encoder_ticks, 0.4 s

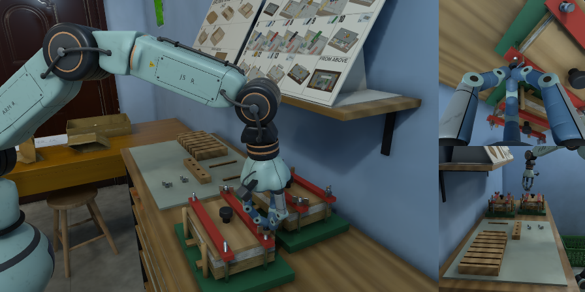R joints 55 43 63 10 64 -135, 374 -527 144, 9 -5 -100, 24 97 -2, 1, tips 0 -11 147, 6 3 145, -6 4 147. Torso joints 268. Base. Camera -61 -865 513, 63 69 -35, 73 -68 -4
2677,2541,2764,2165,2779,515,1,0,-11,147,6,3,145,-6,4,147,268,0,0,2048

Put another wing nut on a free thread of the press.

2676,2547,2770,2166,2767,514,3,0,6,137,-7,-8,134,8,-7,137,268,0,0,2048
